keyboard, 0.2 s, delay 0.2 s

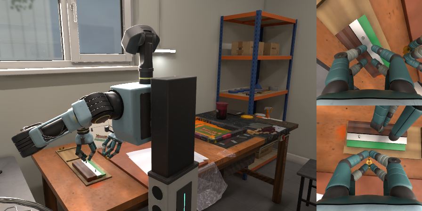R -265 495 1115, -44 80 -40, -69 -1 72, 0, tips 19 -7 130, 19 7 130, -19 8 131, -19 -8 131. L -364 501 1094, 6 100 5, 99 -7 13, 8, tips 19 12 130, 19 -12 130, -19 -11 130, -19 12 130. Base. Camera 574, 0 21 98, 100 0 0

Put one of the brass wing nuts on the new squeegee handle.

R> a12 s24 i1 q3 l2 L> a13 r1 w10 i8 e15 l2 z4
